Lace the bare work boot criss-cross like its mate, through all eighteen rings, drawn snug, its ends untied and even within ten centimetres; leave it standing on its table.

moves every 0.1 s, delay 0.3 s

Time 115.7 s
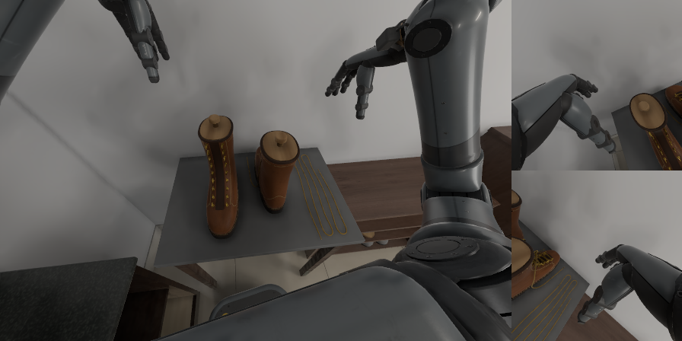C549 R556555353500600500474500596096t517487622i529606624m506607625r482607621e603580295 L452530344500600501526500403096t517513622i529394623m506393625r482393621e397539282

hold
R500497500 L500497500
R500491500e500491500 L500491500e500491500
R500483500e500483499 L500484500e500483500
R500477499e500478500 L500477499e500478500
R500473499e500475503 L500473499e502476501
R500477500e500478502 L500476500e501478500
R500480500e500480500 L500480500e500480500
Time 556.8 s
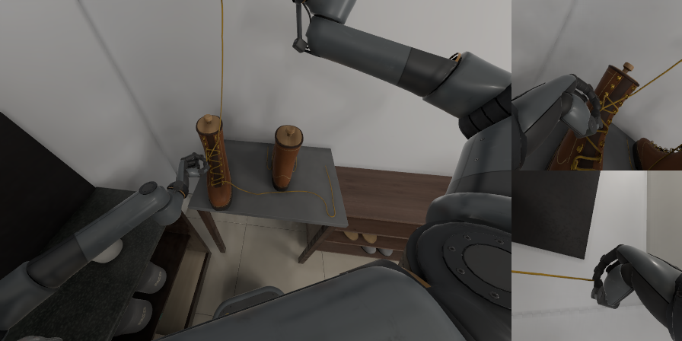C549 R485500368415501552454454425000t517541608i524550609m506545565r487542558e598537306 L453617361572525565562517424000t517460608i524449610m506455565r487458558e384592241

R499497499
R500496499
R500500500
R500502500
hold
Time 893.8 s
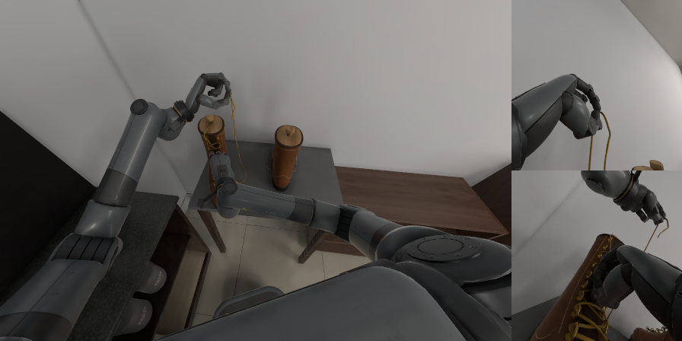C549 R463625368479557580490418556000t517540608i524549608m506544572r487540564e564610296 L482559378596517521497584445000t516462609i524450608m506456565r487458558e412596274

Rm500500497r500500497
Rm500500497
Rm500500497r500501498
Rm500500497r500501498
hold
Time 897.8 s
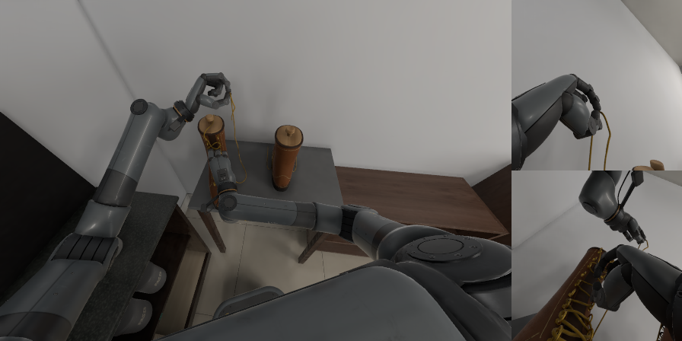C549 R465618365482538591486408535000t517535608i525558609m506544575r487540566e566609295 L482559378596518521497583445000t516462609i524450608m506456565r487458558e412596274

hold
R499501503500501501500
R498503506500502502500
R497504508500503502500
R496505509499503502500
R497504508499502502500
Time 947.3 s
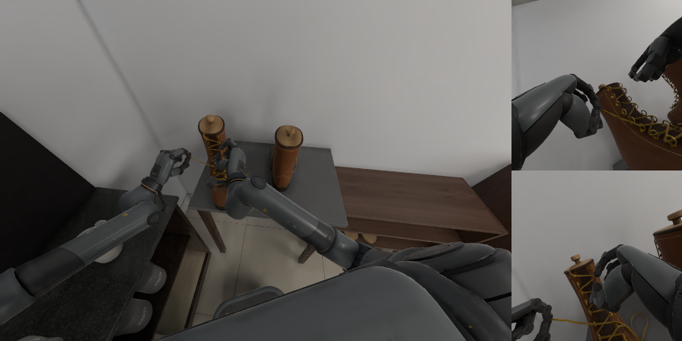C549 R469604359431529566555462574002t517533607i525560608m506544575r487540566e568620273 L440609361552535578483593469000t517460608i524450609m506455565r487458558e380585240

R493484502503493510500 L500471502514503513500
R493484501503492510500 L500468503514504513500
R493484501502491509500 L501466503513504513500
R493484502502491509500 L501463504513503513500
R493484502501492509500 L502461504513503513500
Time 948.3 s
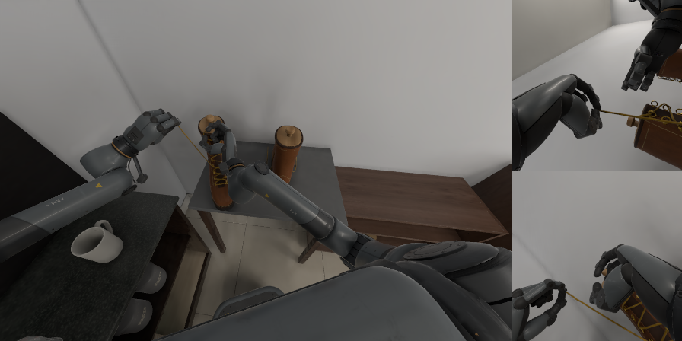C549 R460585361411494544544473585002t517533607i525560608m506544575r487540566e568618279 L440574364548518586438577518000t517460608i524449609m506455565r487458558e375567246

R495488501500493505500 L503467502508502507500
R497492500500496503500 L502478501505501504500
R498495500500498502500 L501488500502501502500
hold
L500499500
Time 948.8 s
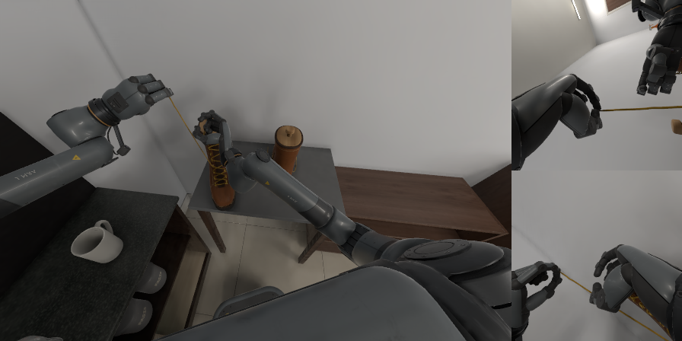C549 R456577361406482530533478592002t517533607i525560608m506544575r487540566e567616284 L442552365550510586427558535000t517460608i524449609m506455565r487458558e374556249

hold
hold
R500500500
hold
R498500500
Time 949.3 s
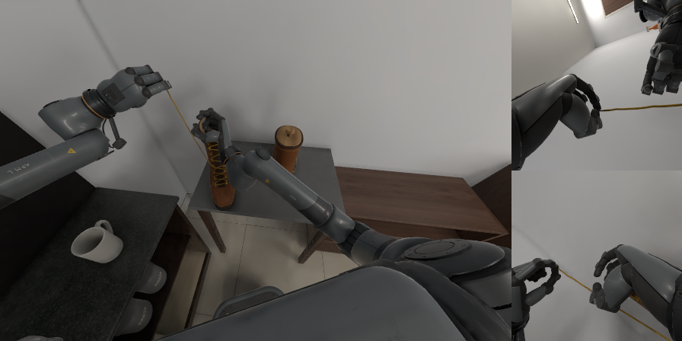C549 R456576361406480528532478592002t517533607i525560608m506544575r487540566e567616285 L442548365550510586426557537000t517460608i524449609m506455565r487458558e375555250

R494499502499499500500
R488497503
R483496505
R481496506
R482496505
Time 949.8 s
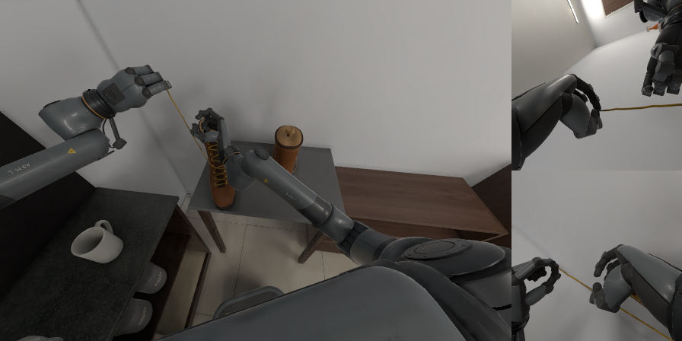C549 R454576362406480528532479592002t517533607i525560608m506544575r487540566e566615286 L442548365550510586426557537000t517460608i524449609m506455565r487458558e375555250

R487497503
R492498502
R496499501
hold
hold
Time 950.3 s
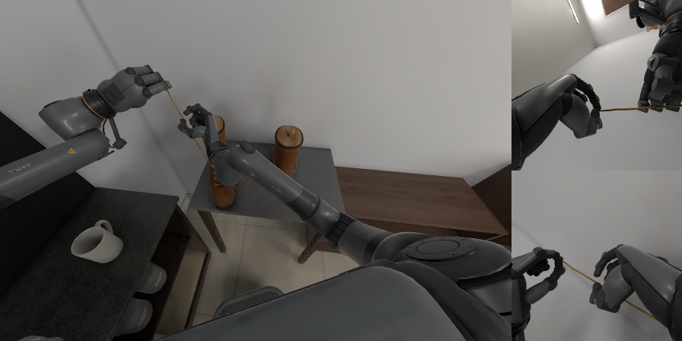C549 R445574364406480527531479593002t517533607i525560608m506544575r487540566e558614291 L442548365550510586426557537000t517460608i524449609m506455565r487458558e375555250

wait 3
Rt501505500i500496500
Rt500506500
Ri499496500
Rt500504500i500496500
Ri499496500
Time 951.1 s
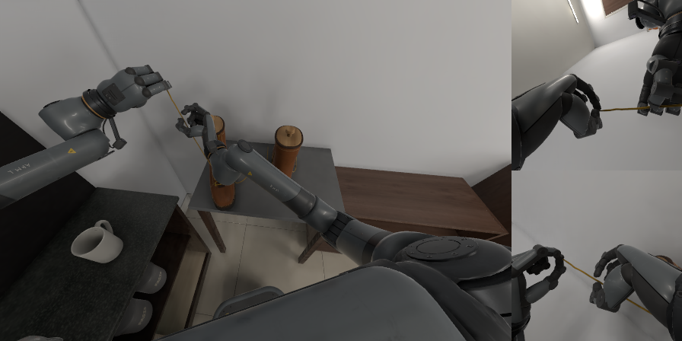C549 R444573365406480528531479593000t517535607i525558609m506544575r487540566e557614291 L442548365550510586426557537000t517460608i524449609m506455565r487458558e375555250

Rt500503500i499495500
Rt500504500i499495500
Ri499495499
Rt501502499i500498499
Rt501505497i500495497m500500498r500500499
Rt501506496i500494496m500500497r500500497
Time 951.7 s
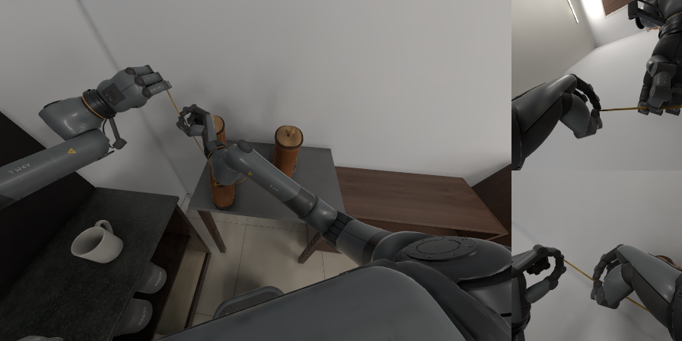C549 R444573365406480528531479593000t517539609i524552610m506544575r487540566e557614291 L442548365550510586426557537000t517460608i524449609m506455565r487458558e375555250

hold
R500499500m500500497r500500497
R500498500m500500497r500500497
R500498500m500500497
R500498500m500500497r500500497
R500498500m500500497r500500497
Rm500500497r500501498
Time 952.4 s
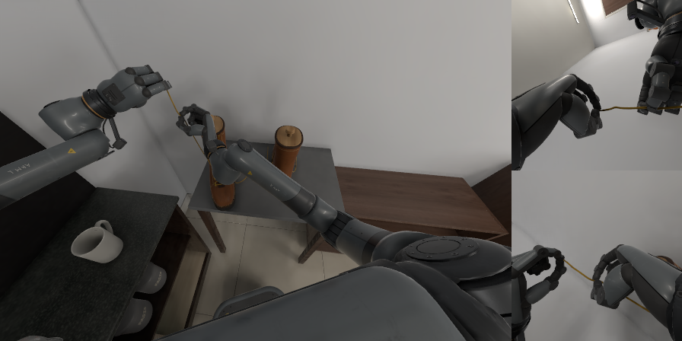C549 R444573365406480528531479593000t517539608i524552610m506544570r487541562e557613292 L442548365550510586426557537000t517460608i524449609m506455565r487458558e375555250

Rm500500497r500501498
Rm500501498r500501499
Rr500501499
L499500498501500500500
R500499500 L497501495503499499500
R500498500 L495503491506500497500t501496498
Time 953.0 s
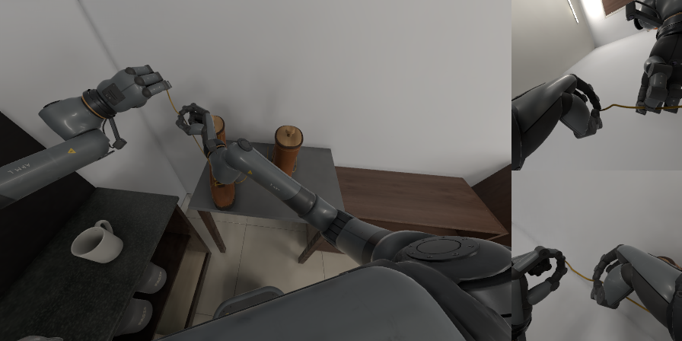C549 R444572365406480528531479593000t517539608i524552610m506544565r487542558e557613292 L442548365550510586426557537000t517460608i524449609m506455565r487458558e375555250

R500496499 L493505486510500495500t501500499i500500499m500501503r500501503
R500496500 L492506485511500494500t501505500i501494500m500501507r500502506
R500496500 L493505487509500495500t501508500i501490500m500501508r500502507
R501496500 L495503491506500496500t501508500i501491500m500500506r500500506
R501497500 L497501495t500505500m500500504
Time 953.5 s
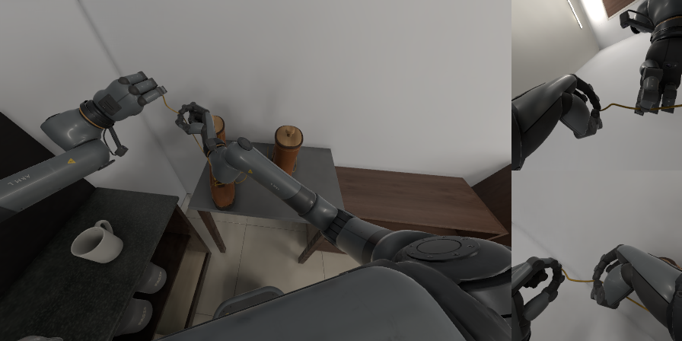C549 R444571365406480527531479593000t517539608i524552610m506545565r487542558e557613293 L439550360550498587429556543000t517461607i524449609m506456567r487459559e374558247

R500498500 L497500494t500501500i500499500r500500502
R500498500 L494500489m500500501
R500494500502499500500 L492500485498500501500
R500484500505497498500 L491501484495501503500
R500472501507495497500 L493504486491501505500
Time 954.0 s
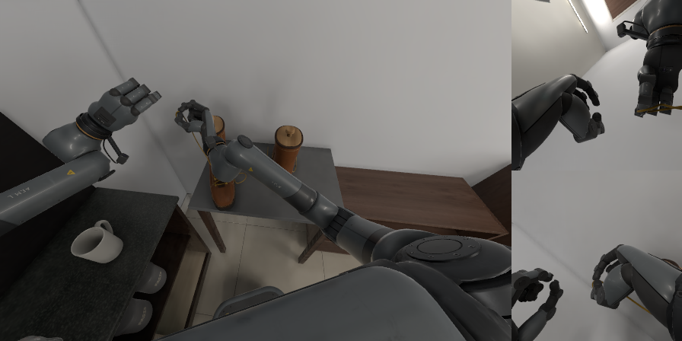C549 R444570365406480528531479593000t517539608i524552610m506545565r487542558e558612294 L437551355550489586432556547004t518468607i525439609m506456575r487460567e373562242

R501459501511492495500 L497507492487500507500
R501451501514490494500e522452541 L499508497485500508500
R500448501514490494500e523438542 L500509498484500509500
R497447499514489494500e520430538 L499509498484499509500
R495447496515489493500e515428530 L499508498486498508500
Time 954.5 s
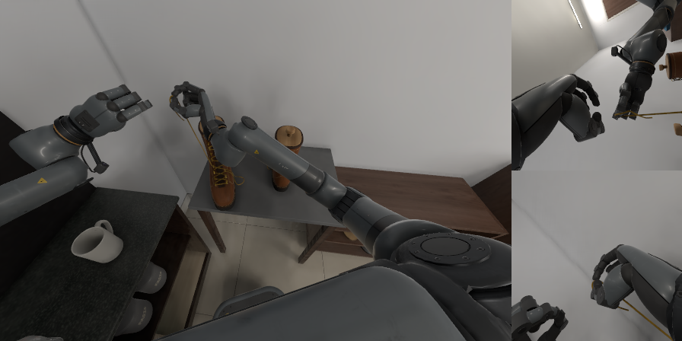C549 R444555365403483516521465591000t517539608i524552610m506545565r487542558e563603304 L433553349550507586427557538003t518468608i525440609m506456575r487460567e371554234

R494448494515490493500e510432521 L500506498490499506500
R492448493515490493500e504436514 L500503498494500504500
R491449493514490493500e499442509 L500501500497500502500
R491449493514490493500e493450506 L500500500498500501500
R491448493515490494500e487462504
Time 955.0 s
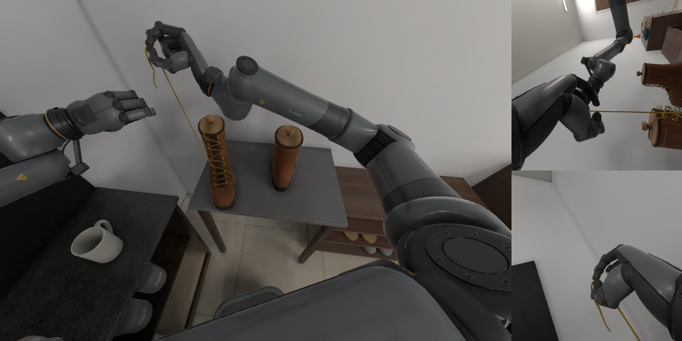C549 R442527363400493493498440580000t517539608i524552610m506545565r487542558e571567322 L433559348546534582418553523003t518468608i525440609m506456575r487460567e371545232

R492448493515490494500
R492451493513491494500
R493460495511493495500e476490503
R495470496508495497500
R497482497505497498500
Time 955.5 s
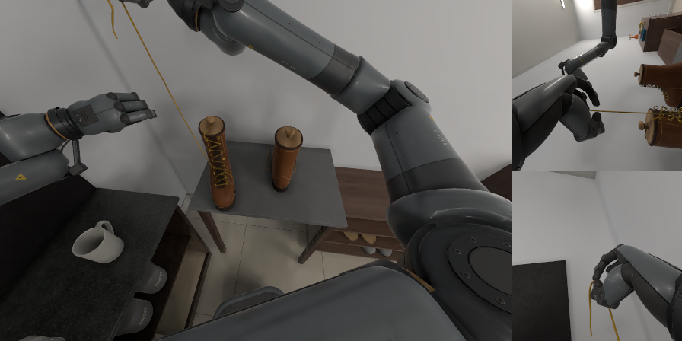C549 R437500359404510474476422558000t517539608i524552609m506545565r487542558e566546325 L433560348545537581418552522003t518468608i525440609m506456575r487460567e371544232

R499491499
hold
hold
hold
hold
